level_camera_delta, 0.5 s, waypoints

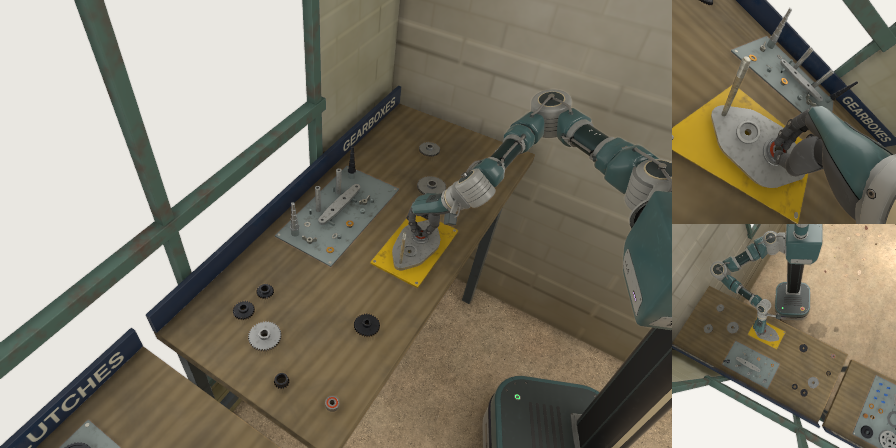R 231 1045 951, -1 100 0, -87 -1 50, 6, tips 15 37 123, 23 56 125, 6 58 125, -10 40 66, -21 39 60. Base. Camera 1091, 0 73 68, 100 0 0

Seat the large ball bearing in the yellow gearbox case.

R503514499500500499509t500494502i501506501m500501500r500500500l501500500 B500500500
